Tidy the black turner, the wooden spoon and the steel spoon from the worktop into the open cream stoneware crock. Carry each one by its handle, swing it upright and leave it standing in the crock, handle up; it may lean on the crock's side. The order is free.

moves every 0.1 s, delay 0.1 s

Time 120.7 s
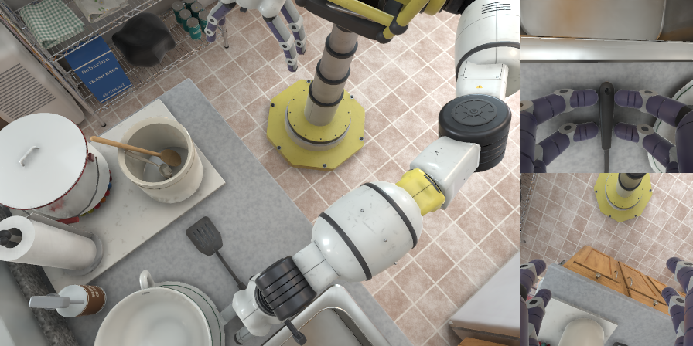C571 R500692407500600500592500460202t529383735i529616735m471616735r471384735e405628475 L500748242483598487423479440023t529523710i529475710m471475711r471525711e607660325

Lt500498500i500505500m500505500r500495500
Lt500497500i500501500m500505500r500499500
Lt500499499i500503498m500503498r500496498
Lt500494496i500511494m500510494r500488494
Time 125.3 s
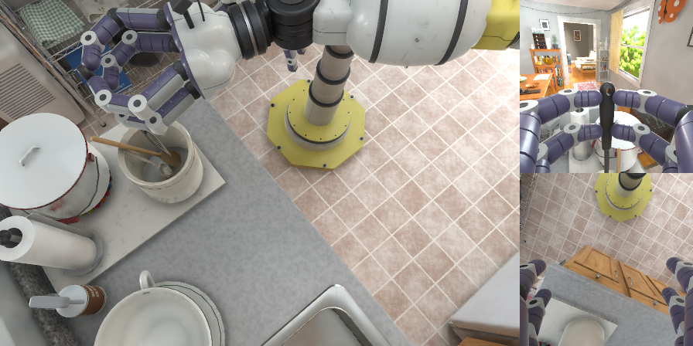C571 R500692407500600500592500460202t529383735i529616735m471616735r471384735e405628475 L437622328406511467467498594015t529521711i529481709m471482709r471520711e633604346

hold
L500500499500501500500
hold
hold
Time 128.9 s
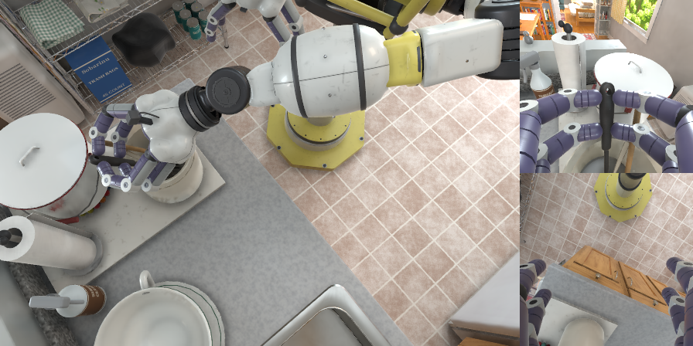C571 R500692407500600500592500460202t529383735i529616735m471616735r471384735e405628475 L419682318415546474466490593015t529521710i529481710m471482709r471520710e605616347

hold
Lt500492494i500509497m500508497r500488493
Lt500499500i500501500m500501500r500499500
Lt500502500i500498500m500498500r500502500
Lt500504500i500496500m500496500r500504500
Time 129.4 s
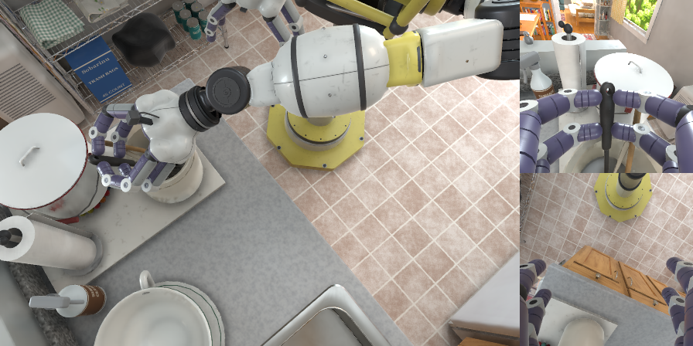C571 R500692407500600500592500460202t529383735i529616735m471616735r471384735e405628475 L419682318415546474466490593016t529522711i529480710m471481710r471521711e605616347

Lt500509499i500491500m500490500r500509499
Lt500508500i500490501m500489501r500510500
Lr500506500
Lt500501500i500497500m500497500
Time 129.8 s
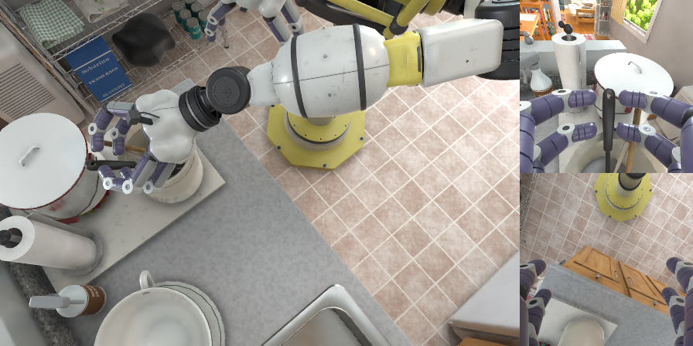C571 R500692407500600500592500460202t529383735i529616735m471616735r471384735e405628475 L419682318415545474466490593034t529531710i529471710m471471710r471530710e605616347

Li500499500m500499500
hold
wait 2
L506498504t500506503i500489509m500489509r500511509
L513496508t500512516i500479523m500479523r500521523
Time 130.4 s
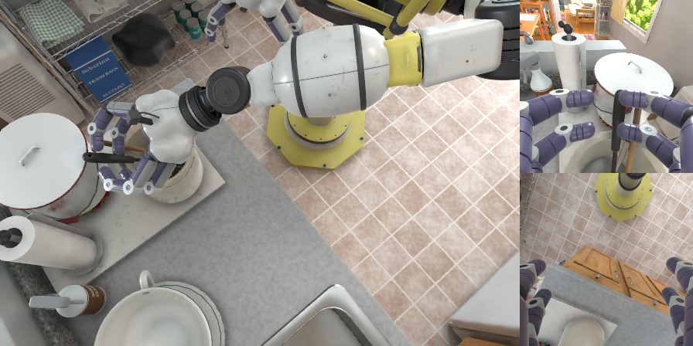C571 R500692407500600500592500460202t529383735i529616735m471616735r471384735e405628475 L419682318415545474466490593036t529531710i529469710m471469710r471531711e605616347

L521493513t500521523i500479521m500479521r500521521
L526492516i500487512m500487512r500513512
L531490519t500509507e530484499
L535489521t500503502e533482501
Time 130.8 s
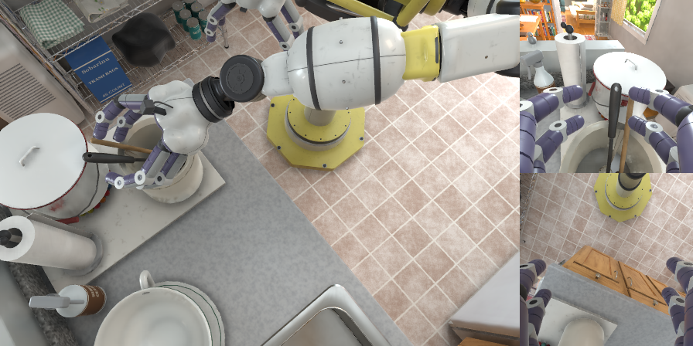C571 R500692407500600500592500460202t529383735i529616735m471616735r471384735e405628475 L427679323415545473465490593080t529552733i529446733m471446733r471554733e613613346

L535486522t500500499e534481503
L533487521t500502500e531482505
L529488518e528483506
L525490515e523485507
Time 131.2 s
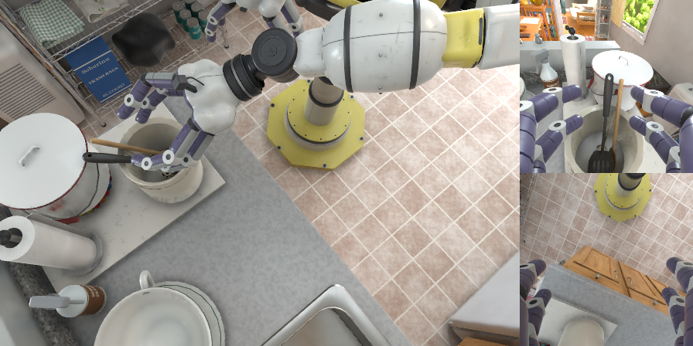C571 R500692407500600500592500460202t529383735i529616735m471616735r471384735e405628475 L441673331414544473465490593083t529554734i529445734m471445734r471555734e627606345

L521491513e520487507
L517493511e516489506
L512495508e511491505
L509496505e508493505
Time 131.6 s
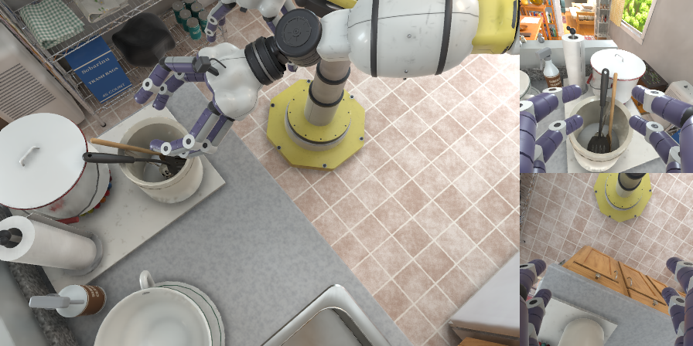C571 R500692407500600500592500460202t529383735i529616735m471616735r471384735e405628475 L451669337415544473465490593085t529555735i529445734m471445734r471555734e636602347

L505498503e504496504
Le501498502
hold
hold
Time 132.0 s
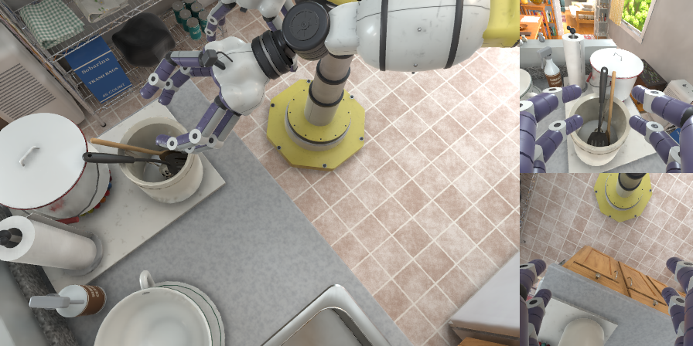C571 R500692407500600500592500460202t529383735i529616735m471616735r471384735e405628475 L453668338415545473465490593085t529555735i529445734m471445734r471555734e638601348

hold
hold
hold
hold
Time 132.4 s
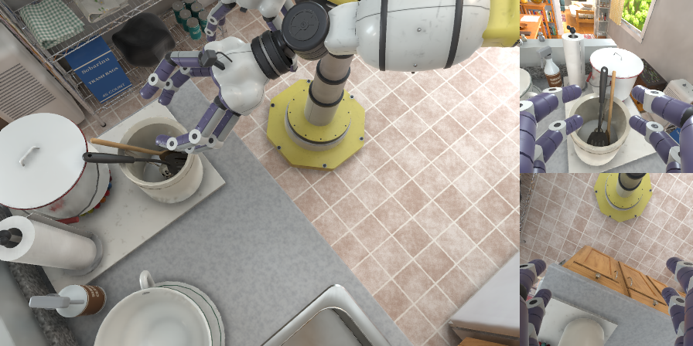C571 R500692407500600500592500460202t529383735i529616735m471616735r471384735e405628475 L453668338415545474465490593085t529555735i529445734m471445734r471555734e638600348

hold
hold
hold
hold
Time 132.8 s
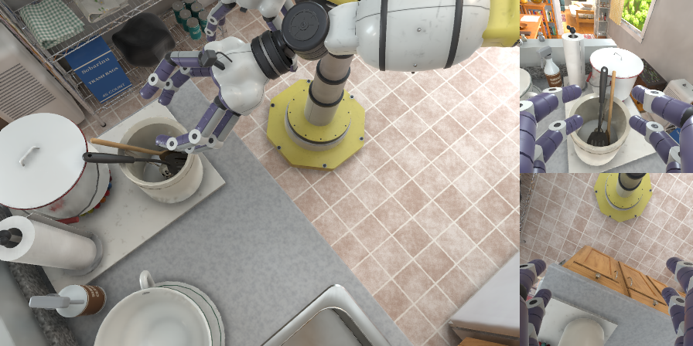C571 R500692407500600500592500460202t529383735i529616735m471616735r471384735e405628475 L453668338415545474465490593085t529555735i529445734m471445734r471555734e638600348

done
